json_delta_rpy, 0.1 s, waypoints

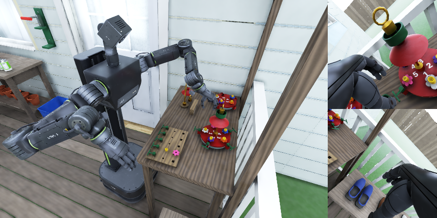R 402 -380 248, -1 0 -100, 99 17 -1, 81, tips 13 -10 103, 18 89 104, 3 90 105, -11 90 102, -24 88 86. L 561 176 168, 9 2 -100, -97 -23 -9, 45, tips 13 -10 104, 20 -67 105, 5 -68 105, -8 -34 56, -18 -33 50. Base. Camera 711 -630 774, -38 68 -62, 88 48 0

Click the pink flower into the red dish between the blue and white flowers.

{"right": {"position": {"x": -0.3, "y": -0.2, "z": 0.0}, "rotation": {"roll": 0.1, "pitch": 0.0, "yaw": 0.0}, "thumb": {"thumb_x": 0.0, "thumb_y": 0.1, "thumb_z": 0.0}, "index": {"index_x": 0.0, "index_y": -0.1, "index_z": 0.0}, "ring": {"ring_x": 0.0, "ring_y": -0.1, "ring_z": 0.0}}, "left": {"position": {"x": -22.0, "y": -87.6, "z": 1.1}, "rotation": {"roll": -0.2, "pitch": 0.4, "yaw": -1.0}, "thumb": {"thumb_x": 0.1, "thumb_y": -0.1, "thumb_z": 0.0}, "index": {"index_x": 0.0, "index_y": 0.3, "index_z": 0.0}, "middle": {"middle_x": 0.0, "middle_y": -0.5, "middle_z": 0.0}, "little": {"little_x": 0.3, "little_y": -0.1, "little_z": -0.5}}, "base": {"forward": 0.7, "left": -0.8, "turn_left": 0.0}}
